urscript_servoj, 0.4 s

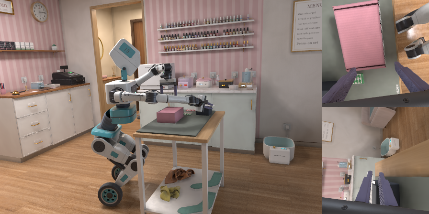R joints 90 23 -104 48 -15 27 18, 777 -58 89, 61 72 -34, -23 -25 -94, 18. L joints 121 2 -97 73 120 -93 -36, 442 -42 161, 3 -1 -100, -96 28 -3, 104. Torso joints 126. Base. Camera 573 -2005 496, -10 97 -20, 99 9 -5
servoj([1.5725, 0.4081, -1.8082, 0.8437, -0.2677, 0.4659, 0.3186]) # right
rq_move(220) # right
servoj([2.1117, 0.0424, -1.6893, 1.2820, 2.0896, -1.6267, -0.6299]) # left
rq_move(47) # left
set_torso([0.126])
set_base([0.000, 0.000, 0.0000])

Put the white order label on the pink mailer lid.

servoj([1.5670, 0.3818, -1.8046, 0.8077, -0.2673, 0.4756, 0.3179]) # right
rq_move(214) # right
servoj([2.1107, 0.0424, -1.6895, 1.2824, 2.0887, -1.6265, -0.6295]) # left
rq_move(127) # left
set_base([0.000, 0.000, -0.0003])
